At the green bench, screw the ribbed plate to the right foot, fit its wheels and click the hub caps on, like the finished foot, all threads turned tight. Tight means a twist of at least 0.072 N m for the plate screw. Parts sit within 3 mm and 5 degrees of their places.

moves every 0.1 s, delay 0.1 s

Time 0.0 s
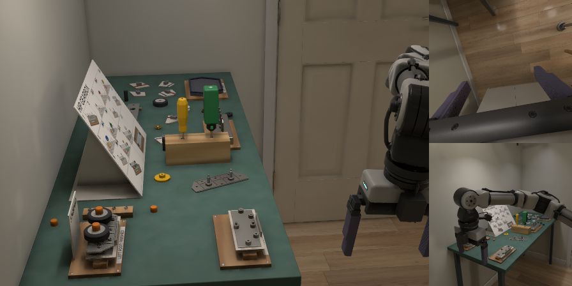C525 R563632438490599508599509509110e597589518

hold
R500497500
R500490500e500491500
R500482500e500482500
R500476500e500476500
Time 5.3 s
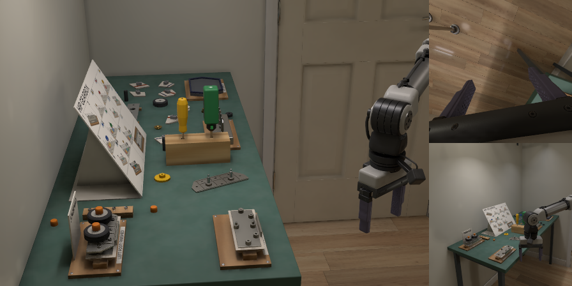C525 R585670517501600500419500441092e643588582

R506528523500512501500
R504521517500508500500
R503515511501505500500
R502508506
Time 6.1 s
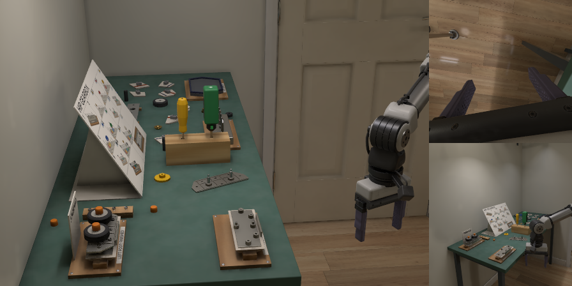C525 R588682527500600500411500455092e650593586

B501499500
B503496500
B507492500
B511487500
B515482500
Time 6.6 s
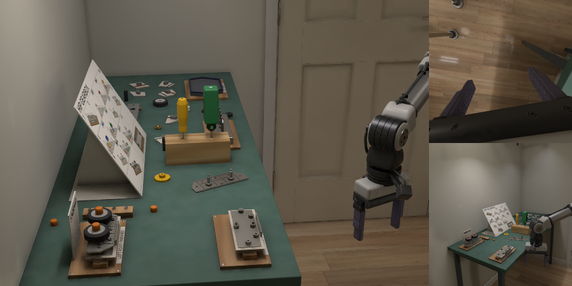C525 R587681528500600500411500455092e649593587

B518477500
B522474501
B525470501
B528467500
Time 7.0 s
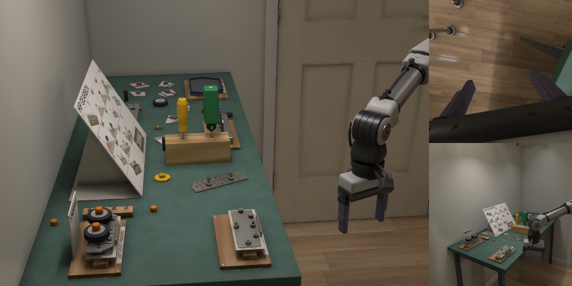C525 R579681536500600500411500455092e641593595

B530463500
B533460500
B535458501
B537456501
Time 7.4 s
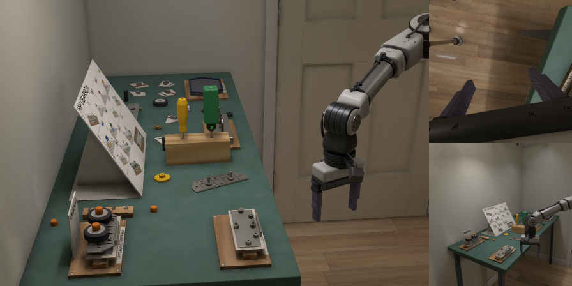C525 R566681549500600500411500455092e628593608

B538455501
B539453500
B539453500
B539452500
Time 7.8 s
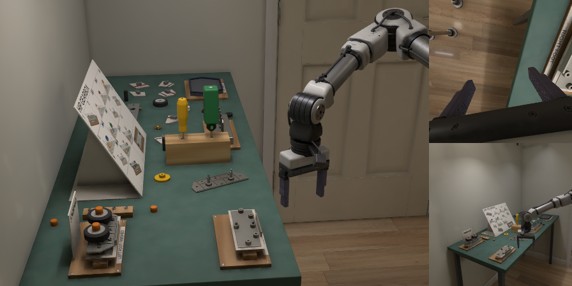C525 R550681566500600500411500455092e611593625

B539453501
B538454501
B537455501
B536457500
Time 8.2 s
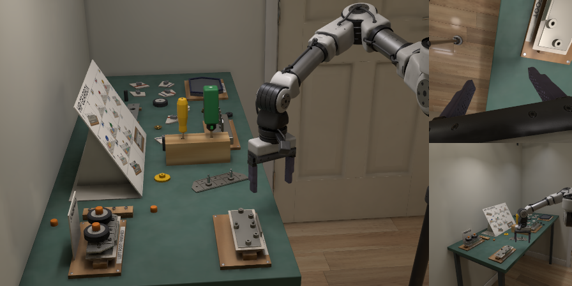C525 R533682584500600500411500455092e594593643

B534459500
B532461500
B530464501
B527468501
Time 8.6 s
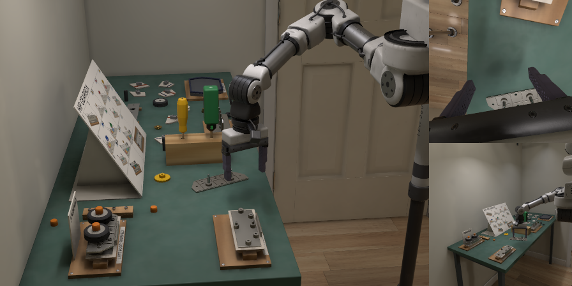C525 R517682600500600500411500455092e579593659

B524472500
B520475500
B517479500
B514483500
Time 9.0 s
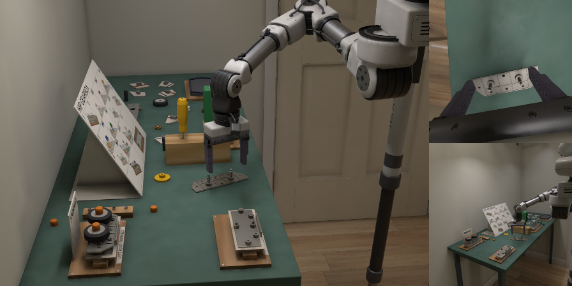C525 R507682611500600500411500455092e568593670

B510488500
B506493500
hold
hold
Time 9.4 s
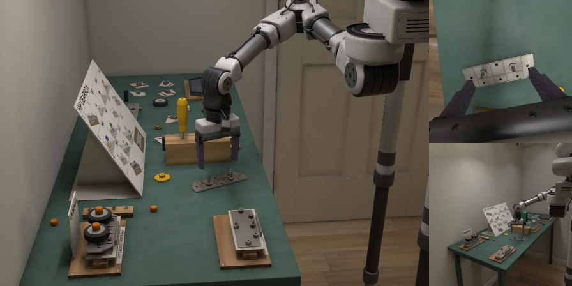C525 R502682616500600500411500454092e563593675

hold
hold
hold
R501506502
R502512505
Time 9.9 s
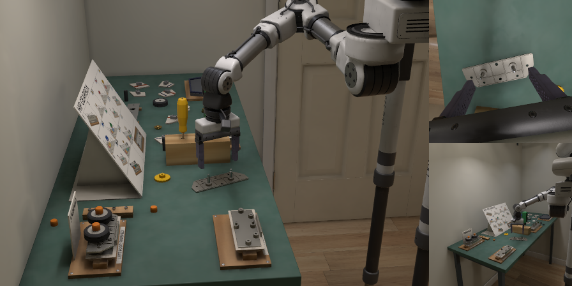C525 R502682616500600500411500455092e563593675

R503519506
R502522506
R502522504
R500519502
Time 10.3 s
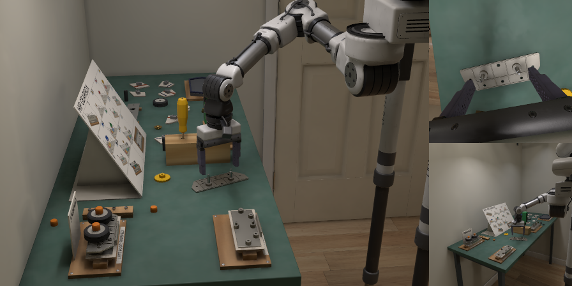C525 R503688618500600500411500455092e564597676

R500514500
R500509500
R500504500
hold
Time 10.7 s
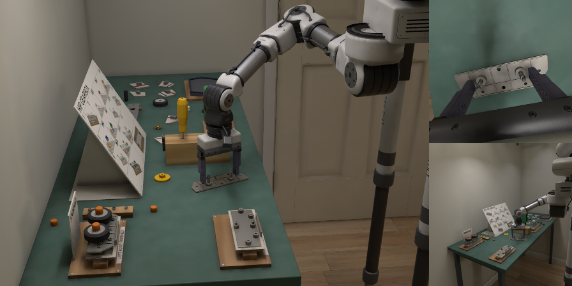C525 R503694618500600500411500455092e563601676

hold
R500500500500500500460
R500500500500500500460e500496500
R500500500500500500460
hold
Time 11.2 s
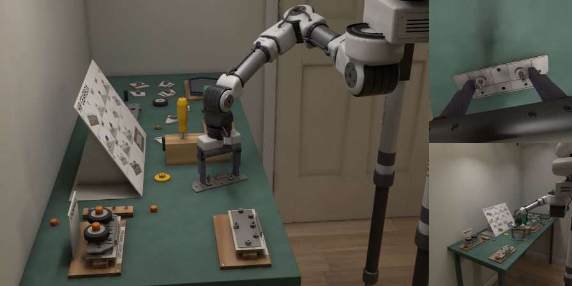C525 R503695619500600500411500455092e563601676

hold
R500500500500500500460
R500500500500500500460
R500500500500500500490
R500500500500500500490
R500500500500500500490
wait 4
R500492500
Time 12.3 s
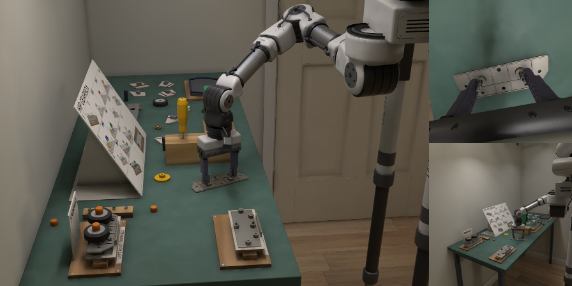C525 R503695618500600500411500455078e563601676

R499485499500499500500
R496479492500495500500
R492478484500490500500
R488478479500485500500
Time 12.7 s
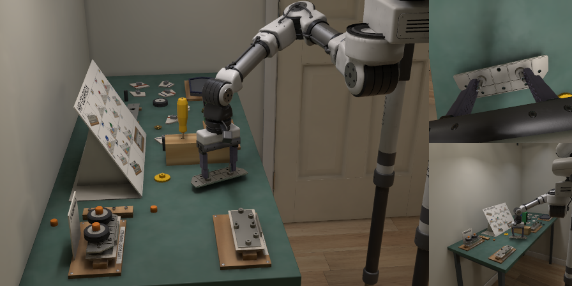C525 R502689617500600500413500451078e563598676

R488481478500482500500e481490490
R490484479500480500500
R492486480500480500500
R493487482500480500500
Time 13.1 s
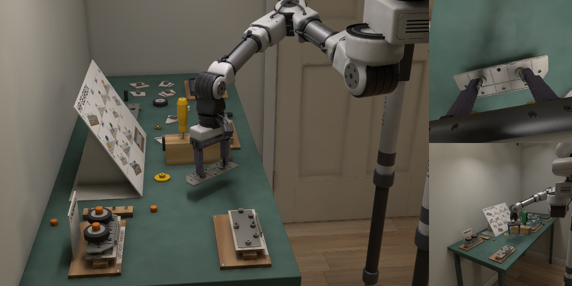C525 R497682608500600500428501430078e555595672

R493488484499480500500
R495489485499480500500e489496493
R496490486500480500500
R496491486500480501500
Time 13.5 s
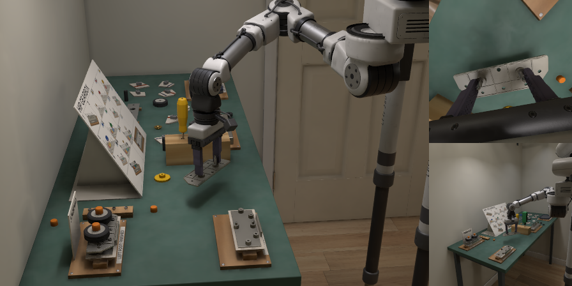C525 R495677601501600500450500413078e550594669

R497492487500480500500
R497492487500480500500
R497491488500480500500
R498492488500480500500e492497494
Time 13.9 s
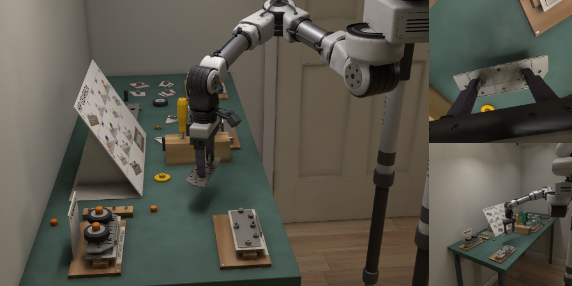C525 R494674596500600500477500403078e546594667

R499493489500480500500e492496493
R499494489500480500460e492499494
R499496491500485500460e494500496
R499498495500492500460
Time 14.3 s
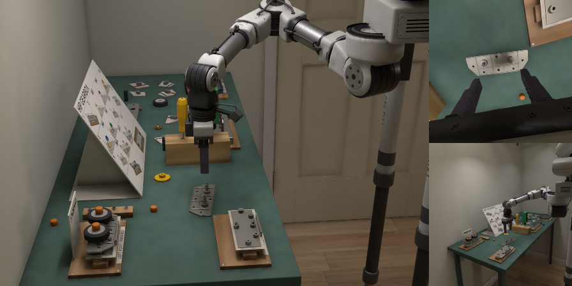C525 R493671591501600500505500400068e543593664

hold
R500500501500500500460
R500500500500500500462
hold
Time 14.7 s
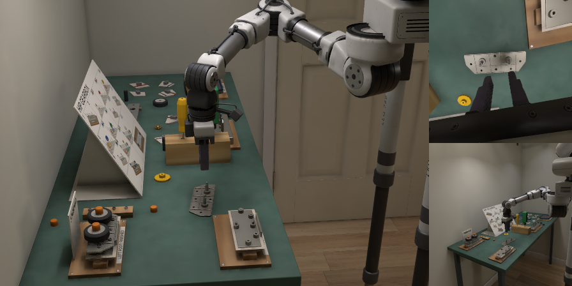C525 R493671591500600500509500400028e542593664

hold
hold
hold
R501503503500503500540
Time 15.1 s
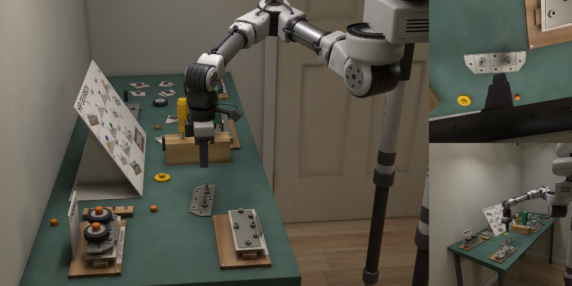C525 R493671591500600501509500400000e542593664

R501508506500507500540
R501515508500510500540
R501520507500511501540
R501521506499508500540
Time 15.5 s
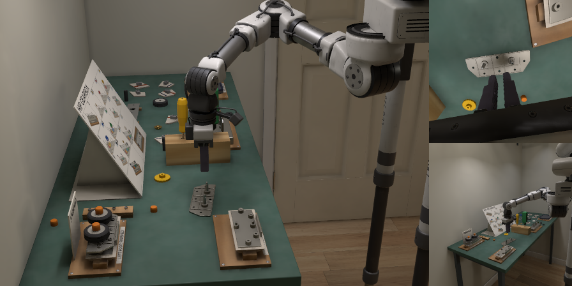C525 R493675593500600500499500400019e543594665

R501517504499505500540
R501510502500502500540
R500503501500501501537
R500500500
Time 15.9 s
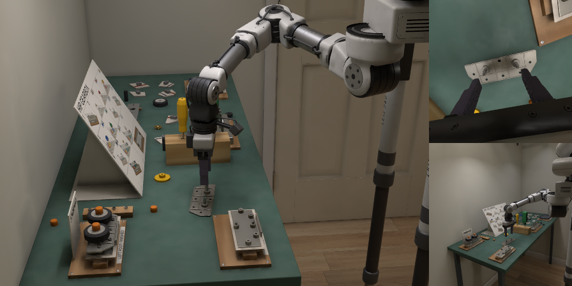C525 R494681594500600500492500400076e544598666

R500499500500500500500
hold
R500503500e498498498
R500510500
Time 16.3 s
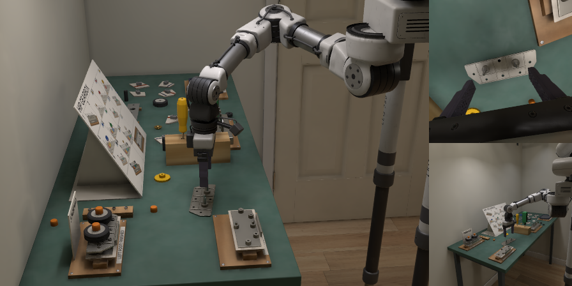C525 R494681594500600500492500400092e544598666

R499517500
R499523500
R500524500
R500521499
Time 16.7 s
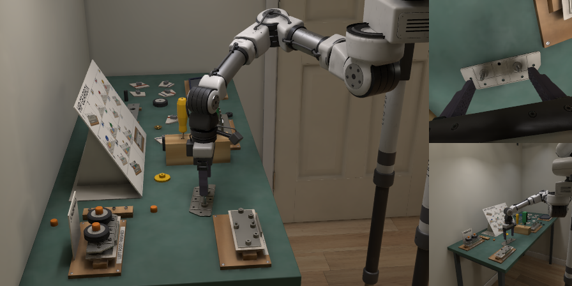C525 R493688594500600500492500400092e542601666

R500516500
R500511500e498503499
R500506500
R500502500
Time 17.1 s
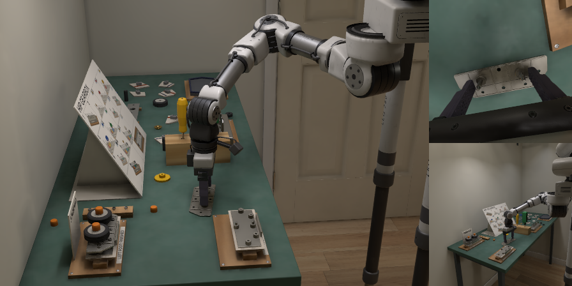C525 R493694594500600500492500400092e541605665

hold
R500500500500500500460
R500500500500500500460
R500500500500500500460
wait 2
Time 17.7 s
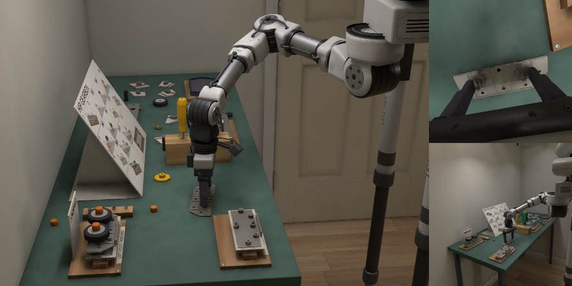C525 R493695594500600500492500400087e541605665

R500500500500500500460
R500500500500500500490
R500500500500500500490
R500500500500500500490
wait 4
R500492500
R500484499500499500500
R498478492500495500500
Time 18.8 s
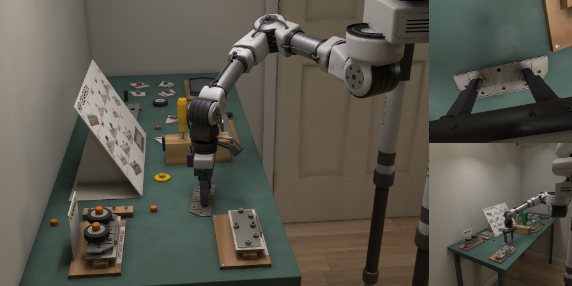C525 R493694594500600500492500400078e541605665

R497476484500491500500
R495476478500486500500
R496478477500482500500e486488487
R497481480500480500500e487489487
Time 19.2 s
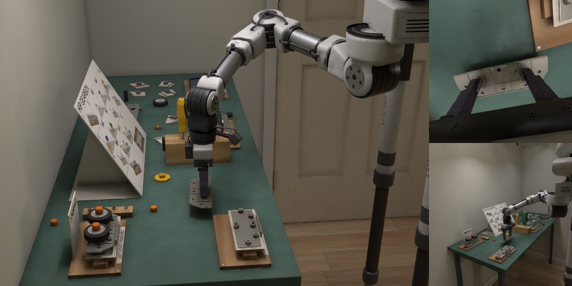C525 R492685589500600500504500400078e539601663

R498483482500480500500
R499486484500480500500
R499487485500480500500
R500488486500480500500
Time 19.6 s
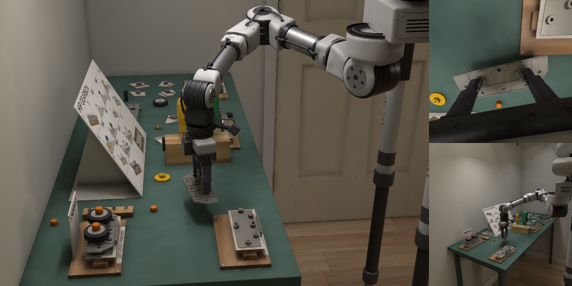C525 R491678581500600500531500405078e534598658

R500488487500480500500e493495492
R501490488500480501500e494495493
R501490488500481501500e494496493
R502491488499481500500e495498494
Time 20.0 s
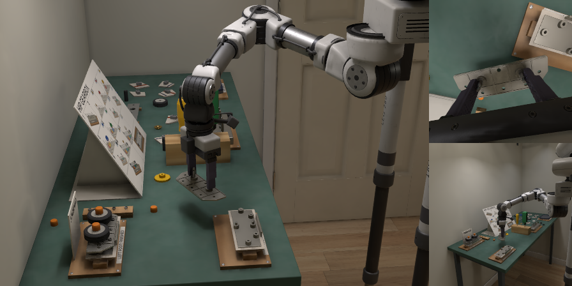C525 R491674576500600500557500418078e531596655

R502491489499480500500e496498495
R502491490500480500500e495498494
R502491490500480500500e495497494
R503492490500480500500
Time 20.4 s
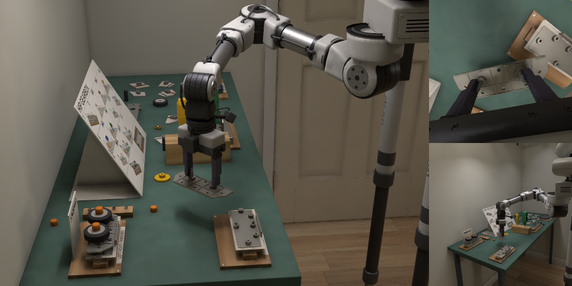C525 R492670572500600500577500436078e529595653

R503493490500480500500
R504493491500481500500
R503493491500481500500
R504494491500480500500
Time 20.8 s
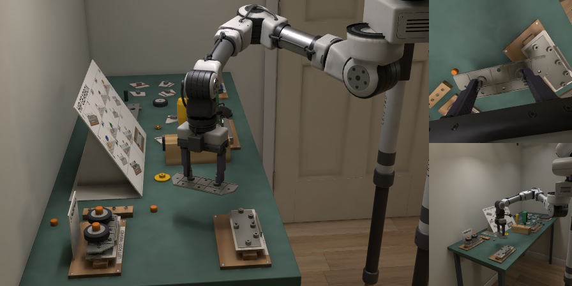C525 R493668568500600500592500460078e527595650

R504494491500480500500e496498495
R505494492500480500500e497496495
R504494492500480500500
R505494492500480500500
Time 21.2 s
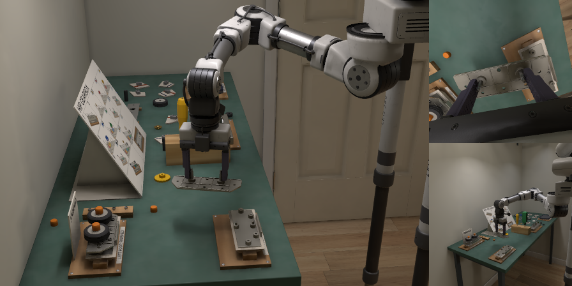C525 R495665564500600500599500487078e525595648

R505495492500480500500
R505495493500481500500
R505496493499481500500e498499497
R506495493499480500500
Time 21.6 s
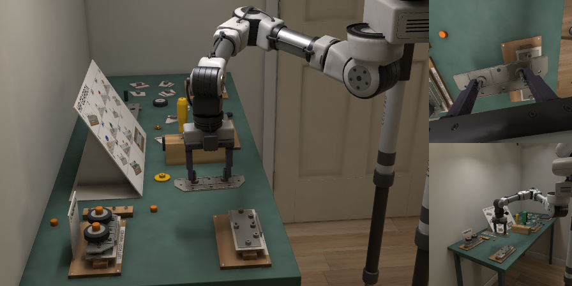C525 R497664561500600501599500515078e523596646

R507495493500480500500
R507496493500480500500
R507497493500480500500
R507497493500480500500
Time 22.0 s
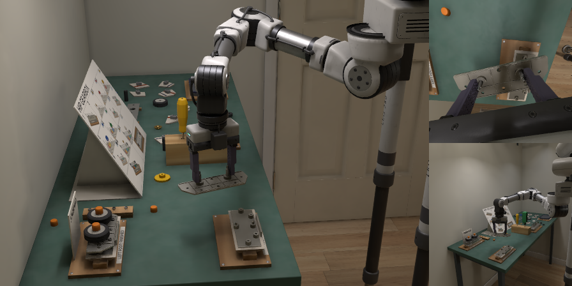C525 R499662558500600500591500542078e522596645

R508496493500480500500e497499496
R508497494500480500500e498497497
R509497494500481500500
R509498494500481500500
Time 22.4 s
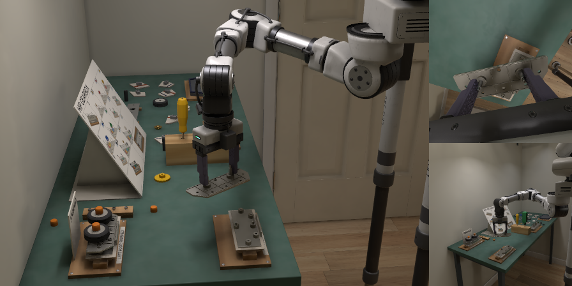C525 R502661555500600501575500566078e521596643

R510498493500480500500
R510499494500480500500
R511499494500480500500
R512500494499480500500e498501497
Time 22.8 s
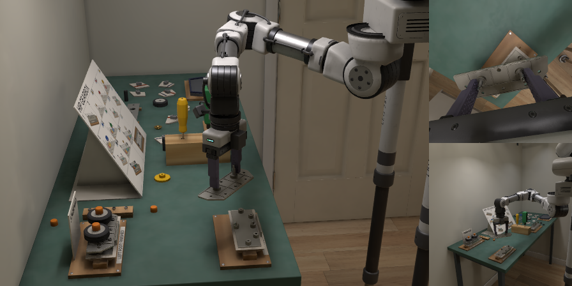C525 R506661553500600501554499584078e520597642

R513500494499480500500
R514501494500480500500
R515502494500481500500
R517503494500481500500
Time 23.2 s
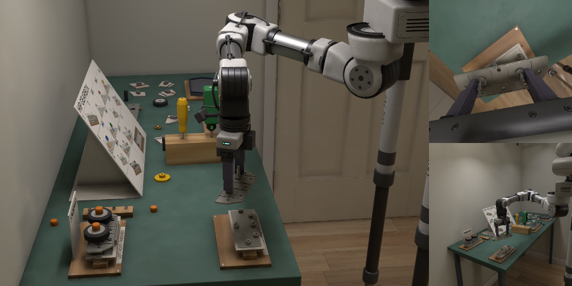C525 R511661550500600500529500596078e519598640

R518504495500481500500
R519505495500483500500e497500494
R518506495500487500500
R515505496500491499500
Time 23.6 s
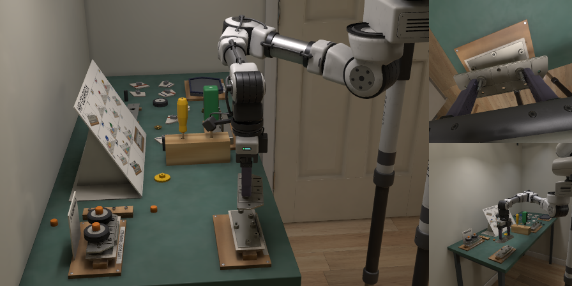C525 R518663548499600500503500600078e517600638

R512504498500493499500
R507503499
hold
hold
